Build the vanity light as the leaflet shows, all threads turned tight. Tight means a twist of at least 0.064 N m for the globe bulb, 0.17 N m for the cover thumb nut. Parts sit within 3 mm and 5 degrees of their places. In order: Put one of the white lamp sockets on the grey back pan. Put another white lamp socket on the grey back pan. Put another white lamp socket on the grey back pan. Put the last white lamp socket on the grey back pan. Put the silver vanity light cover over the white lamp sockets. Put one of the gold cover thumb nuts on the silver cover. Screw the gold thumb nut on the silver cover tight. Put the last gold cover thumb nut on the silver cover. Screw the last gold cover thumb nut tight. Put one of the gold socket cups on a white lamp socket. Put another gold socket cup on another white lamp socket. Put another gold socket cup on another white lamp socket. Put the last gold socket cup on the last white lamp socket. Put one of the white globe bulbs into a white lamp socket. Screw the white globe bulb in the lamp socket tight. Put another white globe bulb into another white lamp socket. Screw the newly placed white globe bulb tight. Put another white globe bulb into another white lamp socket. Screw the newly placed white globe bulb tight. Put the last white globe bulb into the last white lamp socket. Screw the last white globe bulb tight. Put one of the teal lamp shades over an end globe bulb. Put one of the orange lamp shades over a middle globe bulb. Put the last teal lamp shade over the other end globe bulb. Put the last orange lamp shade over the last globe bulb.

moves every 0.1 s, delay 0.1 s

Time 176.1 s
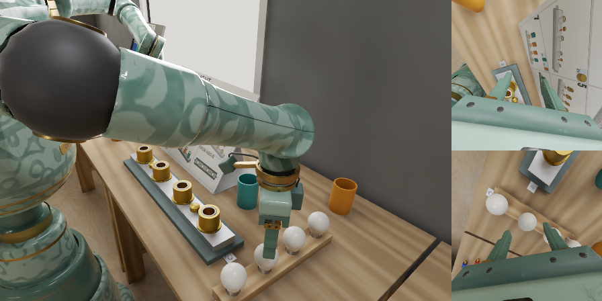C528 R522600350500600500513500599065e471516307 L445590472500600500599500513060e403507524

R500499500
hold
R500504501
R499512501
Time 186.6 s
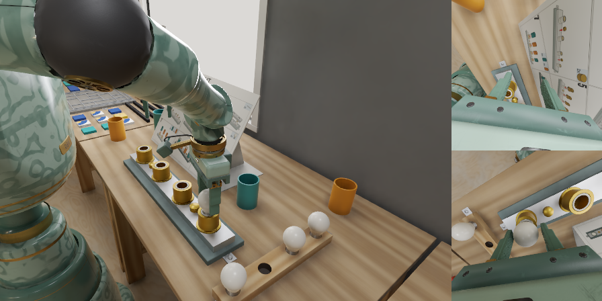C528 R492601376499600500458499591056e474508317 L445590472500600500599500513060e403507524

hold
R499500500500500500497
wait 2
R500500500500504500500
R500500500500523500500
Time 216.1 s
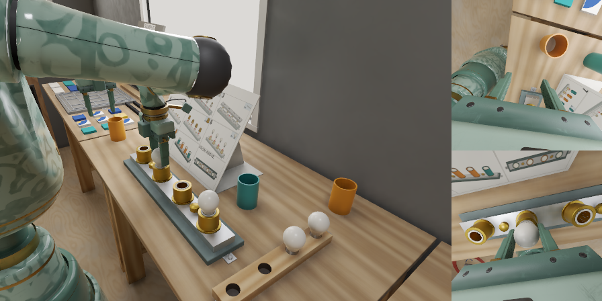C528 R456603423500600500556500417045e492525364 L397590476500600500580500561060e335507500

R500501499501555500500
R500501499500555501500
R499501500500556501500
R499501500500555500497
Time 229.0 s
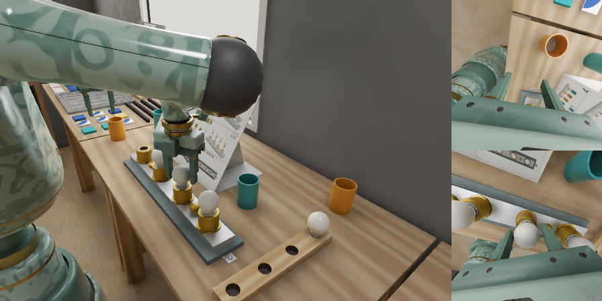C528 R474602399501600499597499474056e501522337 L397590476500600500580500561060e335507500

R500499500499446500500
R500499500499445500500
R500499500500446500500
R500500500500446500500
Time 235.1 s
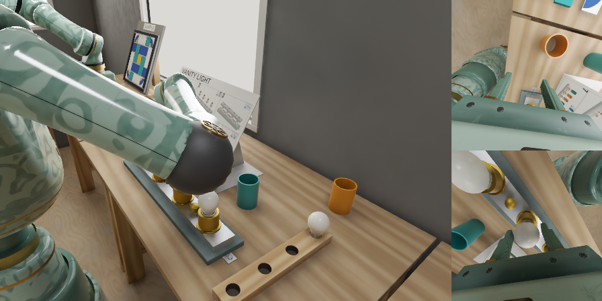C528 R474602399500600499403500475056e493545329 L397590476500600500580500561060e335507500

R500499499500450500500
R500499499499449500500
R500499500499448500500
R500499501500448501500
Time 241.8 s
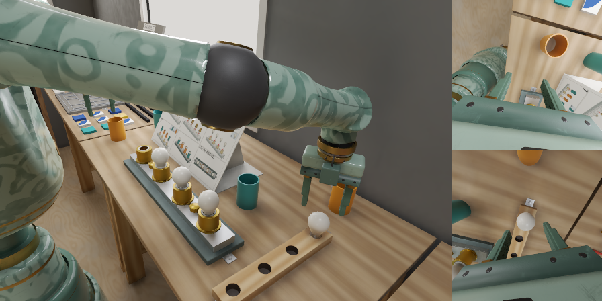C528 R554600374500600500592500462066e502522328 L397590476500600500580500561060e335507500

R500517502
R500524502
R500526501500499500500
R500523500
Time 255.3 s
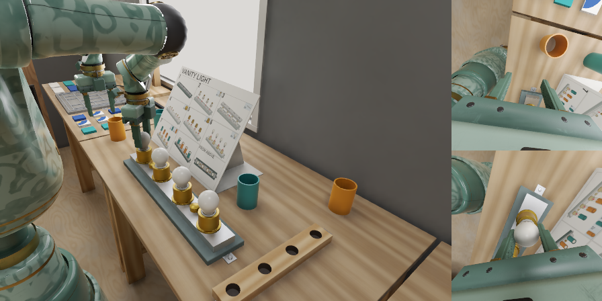C528 R437602446500600499533501594045e472515390 L397590476500600500580500561060e335507500

R499500500500556500500e502512497
R500500500500557500500
R500500500500556500500
R500500500500556500500
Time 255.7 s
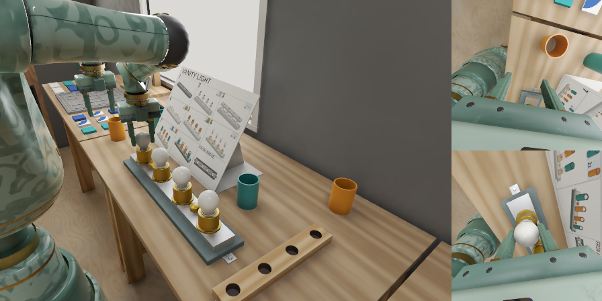C528 R437602446500600499593501537045e473520389 L397591476500600500580500561060e335507500

R500501500501557500500
R500501500501557500500
R500501499500556500500
R500501499500557500500
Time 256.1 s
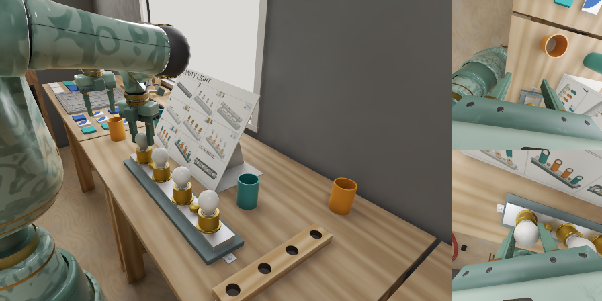C528 R437602446500600500589500454045e473524387 L397590476500600500580500561060e335507500

R500501499500557500500
R500501499500556500500
R500501499500556500500
R500501499500557500500e497517495
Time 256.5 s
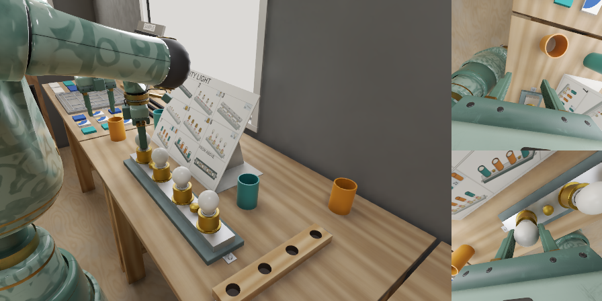C528 R437602446500600499524500403045e473529386 L397590476500600500580500561060e335507500

R500501499500556500500
R500501499500556500500
R500501499500557500500
R500501499500556500500
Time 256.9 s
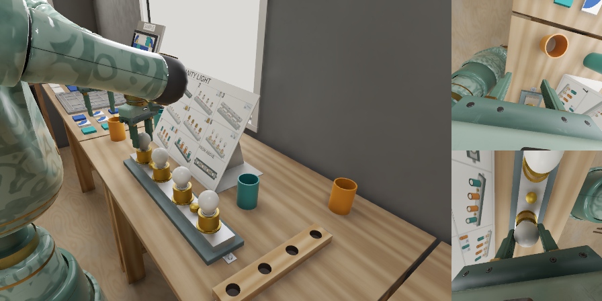C528 R437602446500600500442499418045e472535383 L397591476500600500580500561060e335507500

R500501499500552500500
R500501499500533500500
R500501499500511500500
hold
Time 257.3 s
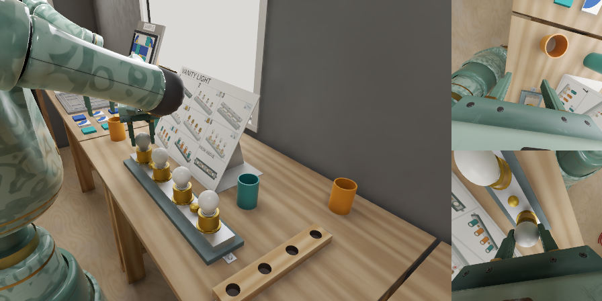C528 R437602446500600500406500466045e471540382 L397590476500600500580500561060e335507500

hold
R500501499500499500511
hold
hold
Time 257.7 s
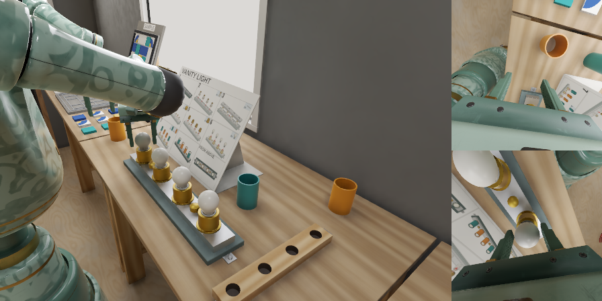C528 R437602446500600500406499467056e471541382 L397591476500600500580500561060e335507500

hold
R499499500500488500500
R499499500500467500500
R500499500500453500500
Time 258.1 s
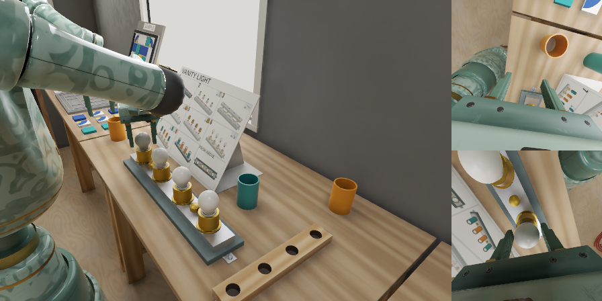C528 R437602446500600500411499454056e471540382 L397590476500600500580500561060e335507500

R500499500500449500500
R500499500500449500500
R499499500499448500500
R499499500499448500500
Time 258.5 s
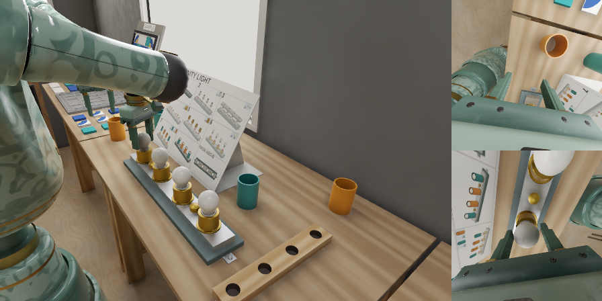C528 R437602446500600500469499405056e473534384 L397590476500600500580500561060e335507500

R500499500500449500500
R501499499500460501500
R500500499500481501500
R500500500500496500487
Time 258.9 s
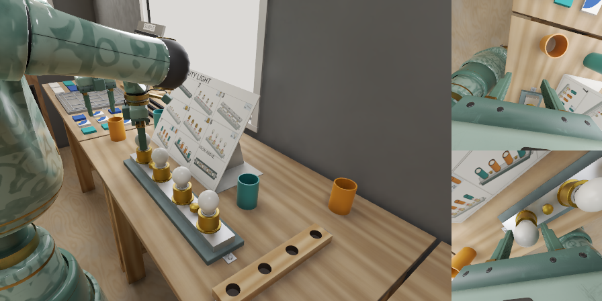C528 R437602446499600499533499406056e473529386 L397590476500600500580500561060e335507500

hold
hold
hold
R500499499500510500500
R500499499500528500500
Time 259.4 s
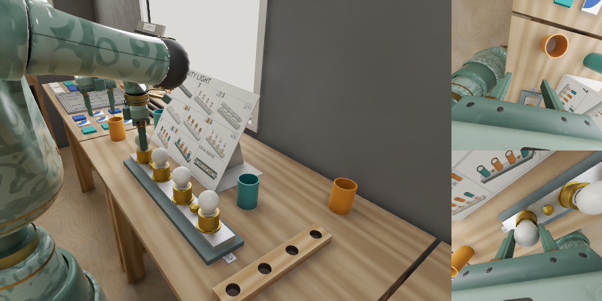C528 R437602446500600499534499406045e473529386 L397590476500600500580500561060e335507500

R500500499500541500500e499513496
R500500499500545500500
R500500499500545500500
R499500500500545499500
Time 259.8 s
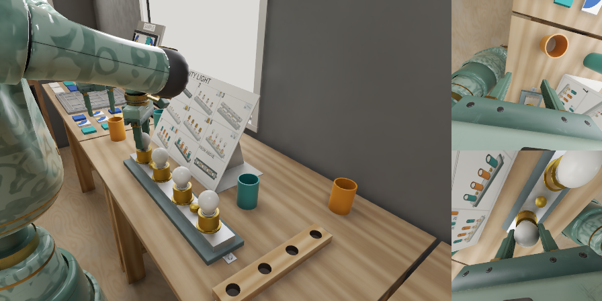C528 R437602446499600499481499402045e473533384 L397591476500600500580500561060e335507500

R499500500500545499500
R499500499500545500500
R500500499500535500500
R500500499500517500500
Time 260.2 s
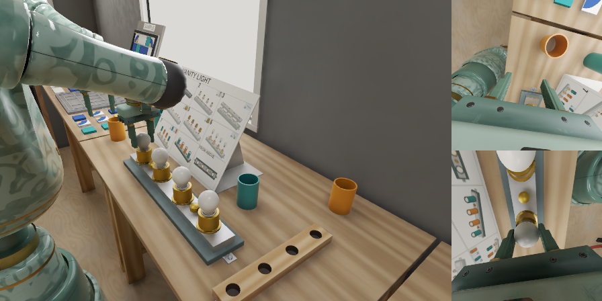C528 R437602446500600499424499435045e471538383 L397590476500600500580500561060e335507500

hold
R500500499500501500495
hold
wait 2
R500500500500501500514 L506501508500500500519
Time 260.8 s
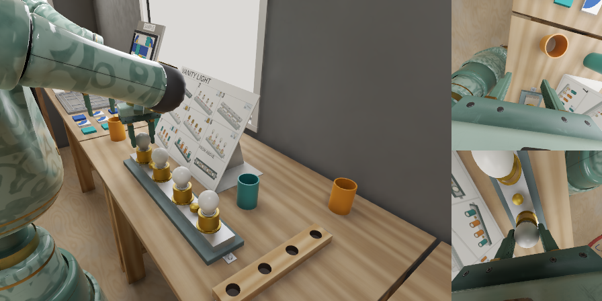C528 R437602446500600499415499447046e471539382 L397591476500600500580500561060e335507500

L514502517
L523504529
R499498500500500500500 L531506540
R499489500 L536506546
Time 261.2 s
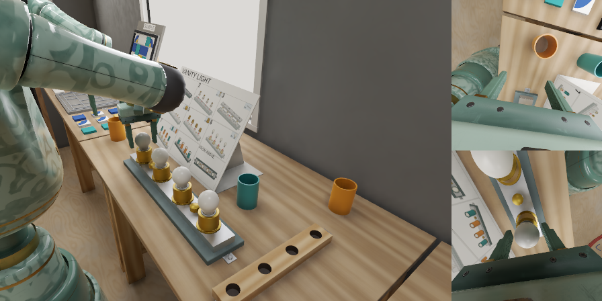C528 R437602446500600499415499448060e471539382 L402592484500600500580500560079e339507501

R501479498 L537506548
R508472489 L538507548
R516469477 L538507548501499500500e539507497
R526476464 L537507546e543510495
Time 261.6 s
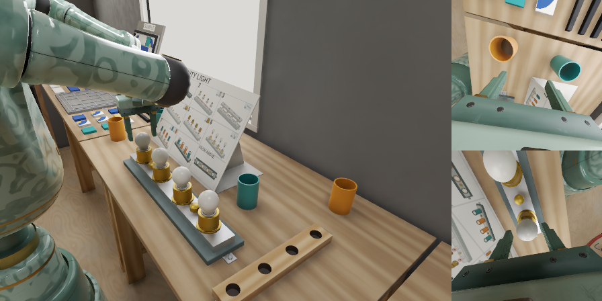C528 R439595444500600499415500448060e475535381 L418595504500600499580501561079e353509502

R533488455 L532507540e539512493
R536495450 L522510528501500499500e528513493
R536496449 L512510516
R536499449 L504507506
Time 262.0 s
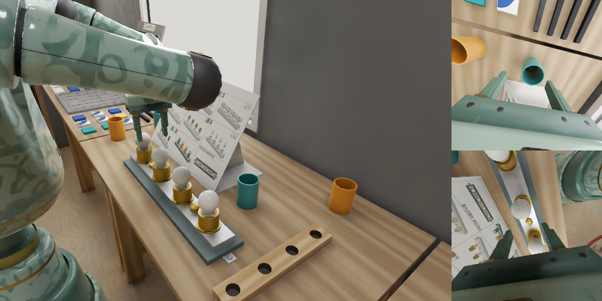C528 R452588427500600500415500448060e490531364 L431599522499600499579501561079e370514499

R536501449
R536502449
R536503449 L500499500
R534504452
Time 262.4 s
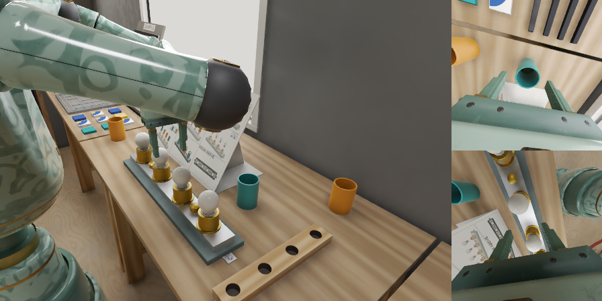C528 R468588405500600500415500448060e499529339 L433601523500600500579500561079e372516498

R530504457
R522503468
R514502480
R507501491
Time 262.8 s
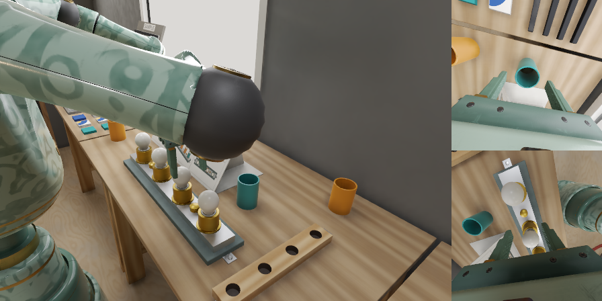C528 R481589387500600500415500448060e500526318 L433601523500600500579500561079e372516498

R502500497500500500500
hold
R499499500
hold
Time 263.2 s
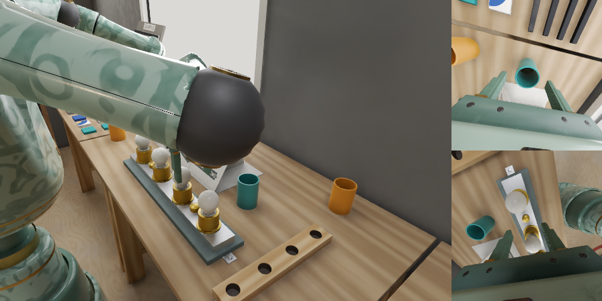C528 R483590385500600500415500448060e500526315 L433601523500600500579500561079e372516498

hold
hold
R499500500
hold
R499499500
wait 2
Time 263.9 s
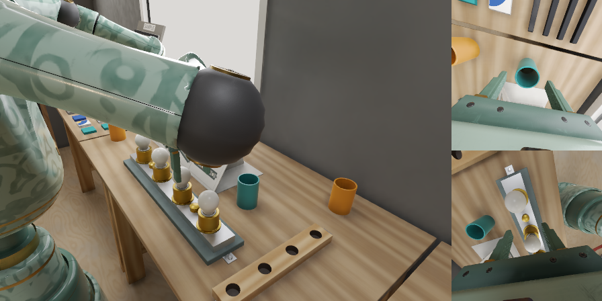C528 R483590385500600500415500448060e500526315 L433601523500600500579500561079e372516498

L501507499
L502516499
R500500500 L502523499
L501526499
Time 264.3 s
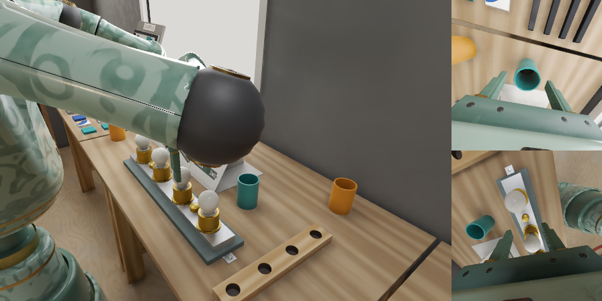C528 R483590385500600500415500448060e500526315 L433606523500600500579500561079e373518498

L500523499
L500516500500500500474
L500508500
hold
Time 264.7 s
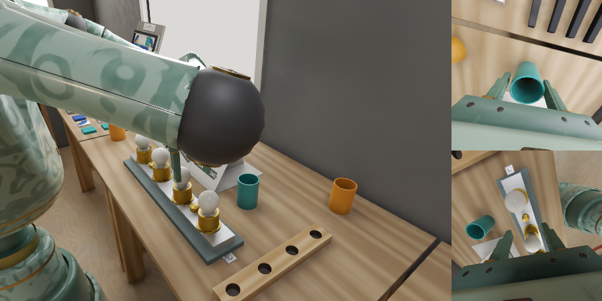C528 R483590385500600500415500448060e500526315 L434615523500600500579500561055e376524495

L500500499500500500496
L500499499
L499490500
L499476500
L499459498e488472509
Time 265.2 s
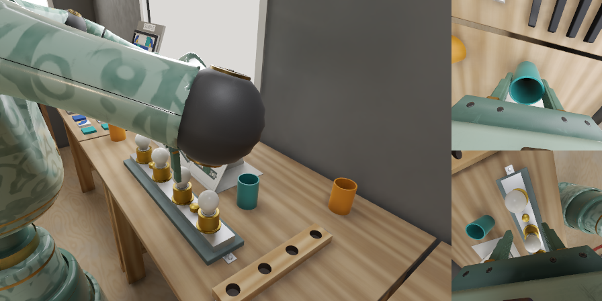C528 R483590385500600500415500448060e500526315 L434613523500600500579500561056e376524496

L498446495e484464509
L496440490e481463508
L494441482
L491456466
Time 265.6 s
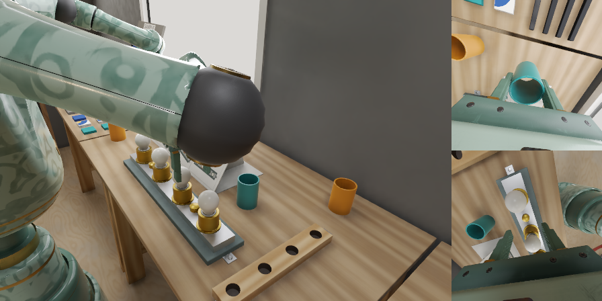C528 R483590385500600500415500448060e500526315 L433592521500600500579500561056e369510499

L491472449
L498485440
L507490437
L514492436e524487494
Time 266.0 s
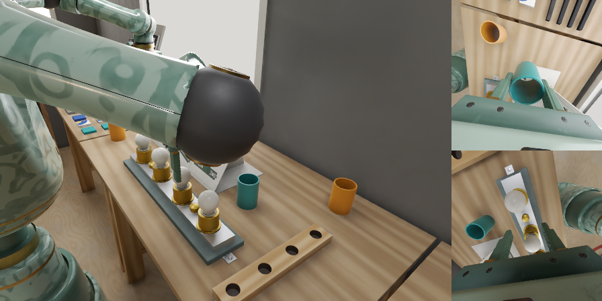C528 R483590385500600500415500448060e500526315 L431578501500600501579500561056e362500501

L518493437e531485491
L521492437
L522492438
L521493441
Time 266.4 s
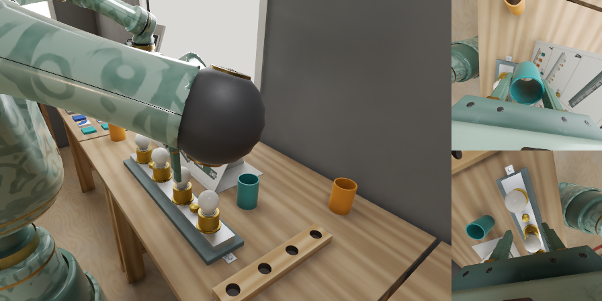C528 R483590385500600500415500448060e500526315 L439575474500600500579500561056e375495497

L519495447
L513501463
L507506479
L502506491
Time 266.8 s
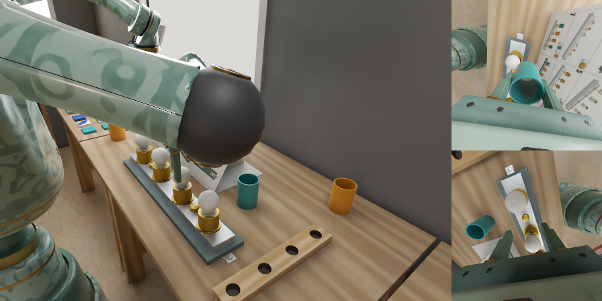C528 R483590385500600500415500448060e500526315 L447573453499600500579500561056e390492489

L500502498
hold
hold
L492504497
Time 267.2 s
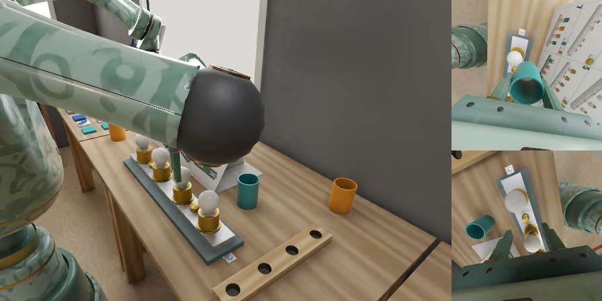C528 R483590385500600500415500448060e500526315 L448575450500600500579500561056e392493488

L484509494
L478515492501500500500
L477519491
L484524494
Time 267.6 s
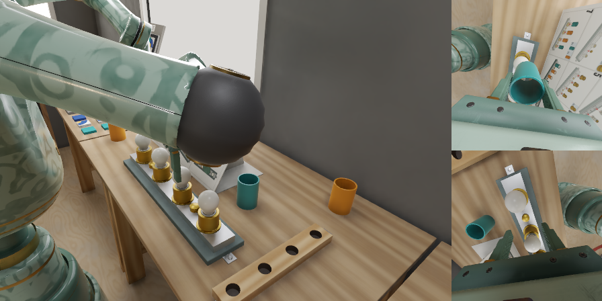C528 R483590385500600500415500448060e500526315 L440580448500600501579500561056e391494490

L493528498
L499526500
L500523500
L500518500500500500500
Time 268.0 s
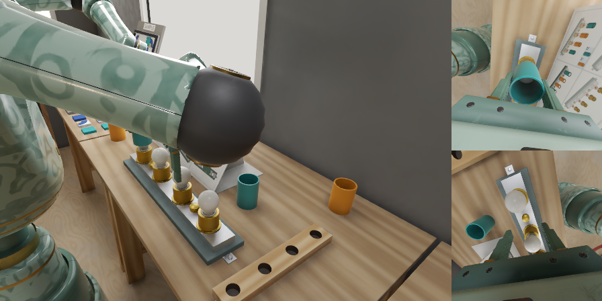C528 R483590385500600500415500448060e500526315 L438592447499600501579500561056e391502490

L500515500
L500516500
L500518500
L499517500
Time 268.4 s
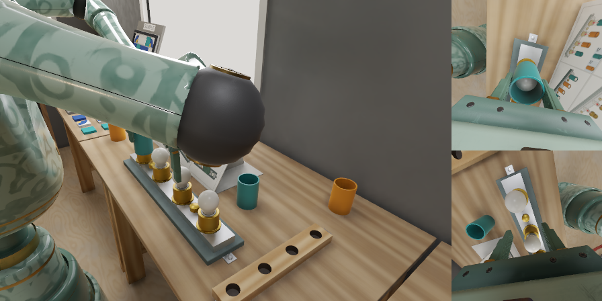C528 R483590385500600500415500448060e500526315 L438599447499600501579501561056e392507490

L499515500
L499509500
hold
L500499499
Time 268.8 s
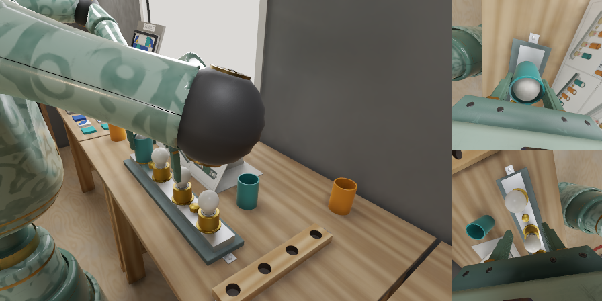C528 R483590385500600500415500448060e500526315 L437605447499600501579500561056e393512489

hold
hold
hold
L500500500500500500515
hold
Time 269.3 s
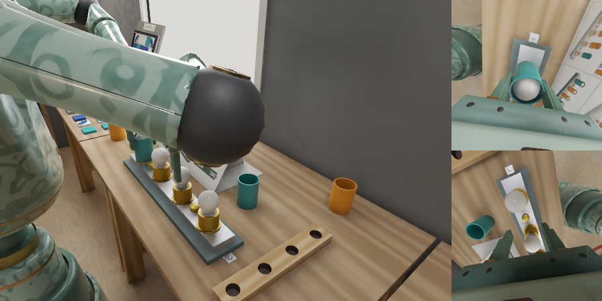C528 R483590385500600500415500448060e500526315 L438605447499600501579500561056e393512489

hold
L499499500
L499493500
L499483500
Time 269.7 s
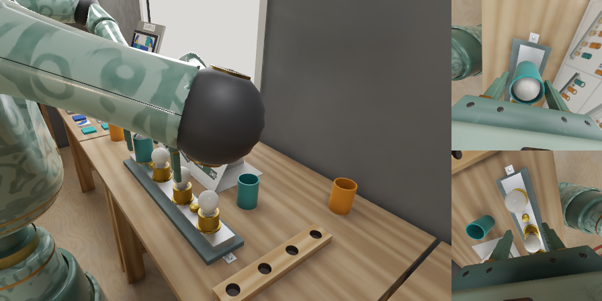C528 R483590385500600500415500448060e500526315 L438604447499600501579500561071e393512489

L494476507
L484474521
L473481535e461482520
L465494545
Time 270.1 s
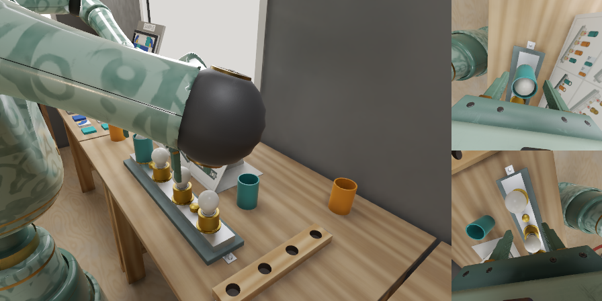C528 R483590385500600500415500448060e500526315 L433595453499600501579500561071e387505492

L462502550500500500509
L461505552
L461505551e438509510
L460505551e436512505
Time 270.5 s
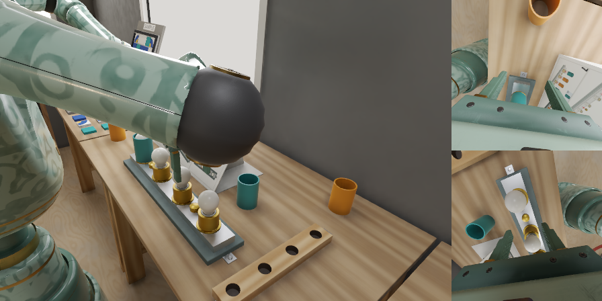C528 R483590385500600500415500448060e500526315 L416595474500600500579500561080e363504501

L461505550e443508500
L464506548500500500500e454505496
L472507538e468504495
L482510523e483504497
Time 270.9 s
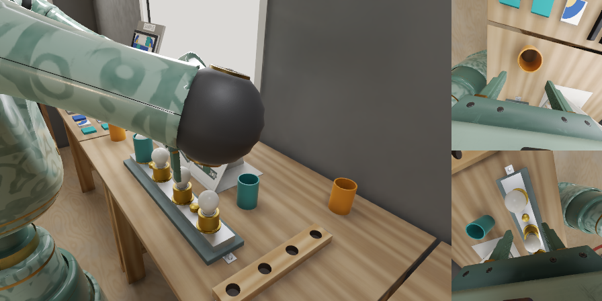C528 R483589385500600500415500448060e500526315 L400598495500600499579500561080e338508501

L491509511e494503499
L498504504e499502500
Le500500500
L500500499
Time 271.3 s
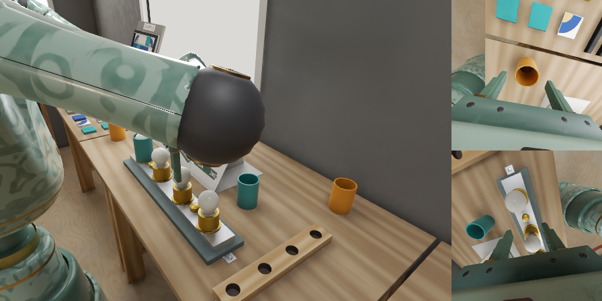C528 R483590385500600500415500448060e500526315 L397601500500600499579500561080e334509500

hold
L500504499
L500511499
L500519500
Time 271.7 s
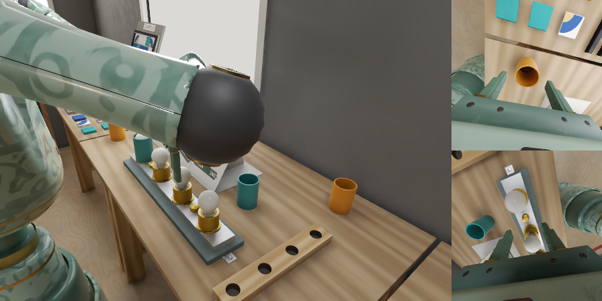C528 R483590385500600500415500448060e500526315 L397602499500600500579500561080e334510500

L501525499
L501525499
L500519500
L499512500500500500474
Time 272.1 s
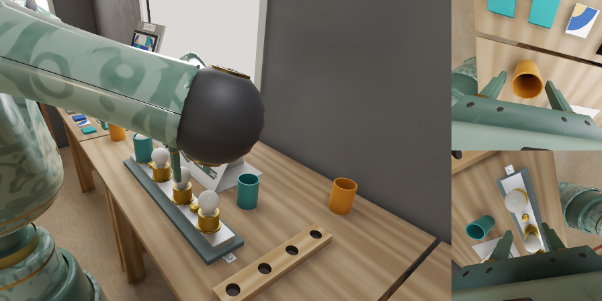C528 R483590385500600500415500448060e500526315 L397612499500600500579501561080e339514500

hold
hold
L500499500500500499495
hold
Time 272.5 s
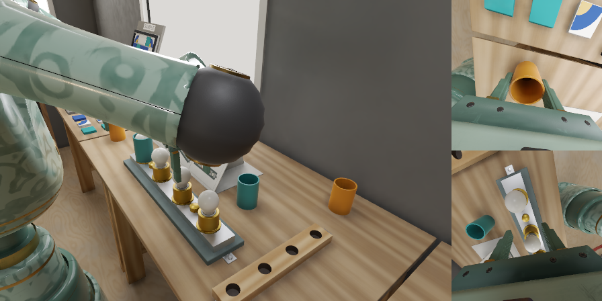C528 R483590385500600500415500448060e500526315 L397614499500600500579501561057e340515500

hold
L500494499
L500484499e498489501
L507472492e498486501
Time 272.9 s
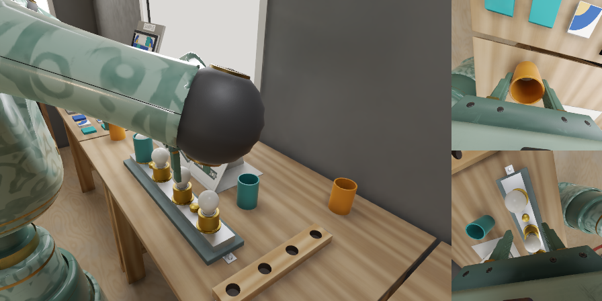C528 R483590385500600500415500448060e500526315 L397613499500600500579500561056e339515500

L517462481
L526458472
L531458466
L534459463
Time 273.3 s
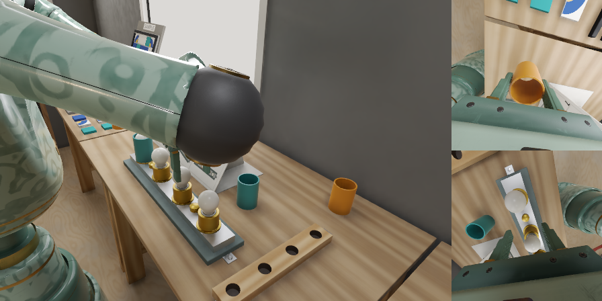C528 R483590385500600500415500448060e500526315 L405596490501600500579500561056e341508501

L534460462
L535462461e542476497
L536465460e546473493
L538470458
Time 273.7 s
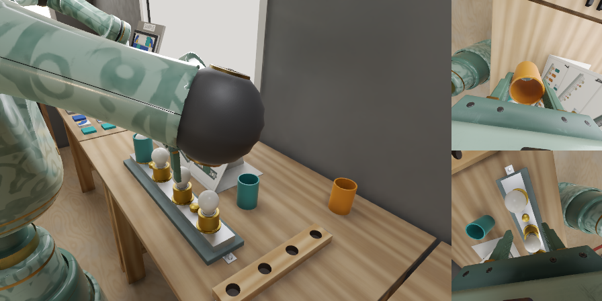C528 R483590385500600500415500448060e500526315 L421579474500600500579500561056e356499501

L540475456
L541481455
L542488454
L543494452
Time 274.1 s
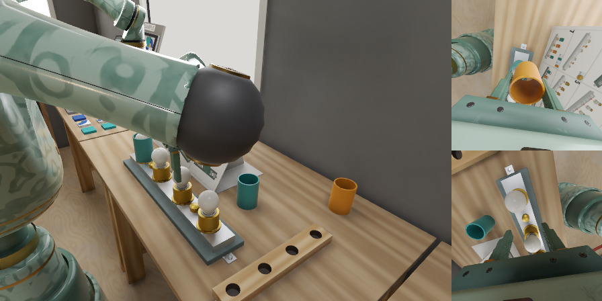C528 R483590385500600500415500448060e500526315 L439570455500600500579500561056e379490494

L543501453
L542505454
L540507457
L531509466
